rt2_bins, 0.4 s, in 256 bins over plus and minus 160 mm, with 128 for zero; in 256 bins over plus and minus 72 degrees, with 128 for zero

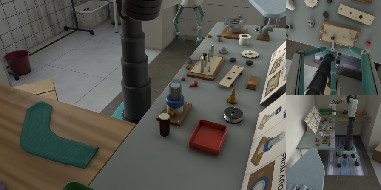R 319 -89 943, 6 13 -99, -36 -92 -15, 63, tips 0 -36 200, 33 19 200, -33 19 200. Base. Camera 544 -1124 1377, -34 76 -56, 92 38 -5

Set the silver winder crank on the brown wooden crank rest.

0 122 136 105 120 132 124 202 128 134 128 121 124 128 135 124 128 128 128 128
